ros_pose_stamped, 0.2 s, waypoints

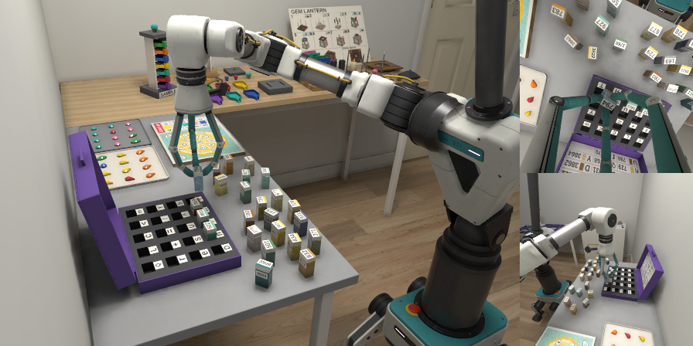R 665 -274 119, 0 1 -100, 22 97 1, 18, tips 0 -14 198, 15 8 199, -13 7 199. Base. Camera 947 534 594, -42 -76 -49, -88 47 3
pose: {position: {x: 0.6651, y: -0.2745, z: 0.1190}, orientation: {x: -0.113, y: -0.994, z: -0.005, w: 0.003}}
gripper: {position: 0.0176}
thumb: {thumb_x: 0.0000, thumb_y: -0.0142, thumb_z: 0.1981}
index: {index_x: 0.0146, index_y: 0.0075, index_z: 0.1986}
middle: {middle_x: -0.0133, middle_y: 0.0068, middle_z: 0.1988}
base: {forward: 0.0000, left: 0.0000, turn_left: 0.000}

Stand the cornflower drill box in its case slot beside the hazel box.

pose: {position: {x: 0.6769, y: -0.2950, z: 0.1133}, orientation: {x: -0.034, y: -0.999, z: 0.000, w: 0.000}}
gripper: {position: 0.0026}
thumb: {thumb_x: 0.0000, thumb_y: -0.0082, thumb_z: 0.1960}
index: {index_x: 0.0014, index_y: 0.0018, index_z: 0.1941}
middle: {middle_x: 0.0016, middle_y: 0.0017, middle_z: 0.1938}
